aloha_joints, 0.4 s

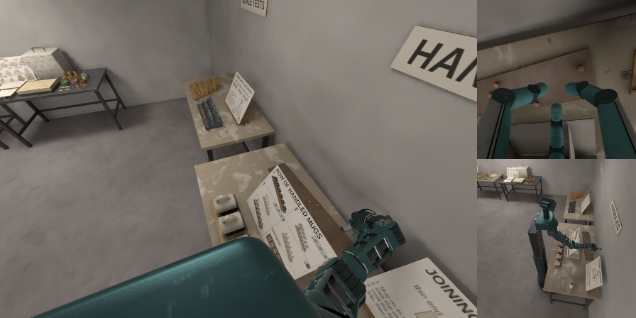R joints -10 36 53 33 -56 132, 620 155 117, 4 9 -100, -67 -74 -9, 30, tips 0 -24 152, 20 12 153, -20 12 153. Torso joints 819. Base. Head 70 48. Camera 57 74 893, 23 63 -74, 94 -34 0
[-0.171, 0.631, 0.930, 0.574, -0.985, 2.310, 0.21, 0.000, -0.024, 0.152, 0.020, 0.012, 0.153, -0.020, 0.012, 0.153, 0.819, 0.000, 0.000, 0.000, 1.220, 0.839]

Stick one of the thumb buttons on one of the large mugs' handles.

[-0.151, 0.632, 0.770, 0.523, -0.812, 2.346, 0.21, 0.000, -0.024, 0.152, 0.020, 0.012, 0.153, -0.021, 0.011, 0.153, 0.819, 0.000, 0.000, 0.000, 1.219, 0.839]
